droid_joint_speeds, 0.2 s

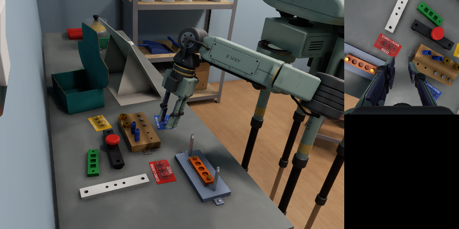R joints -76 103 70 127 81 91 98, 636 69 144, 27 5 -96, 46 -88 8, 30. Torso joints 568. Base. Camera 920 764 611, -34 -79 -51, -93 35 7

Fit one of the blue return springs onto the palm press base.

[0.64, 0.08, 0.24, -0.41, 0.12, -0.06, 0.42, 0.75, 0.000, 0.000, 0.000, 0.00]
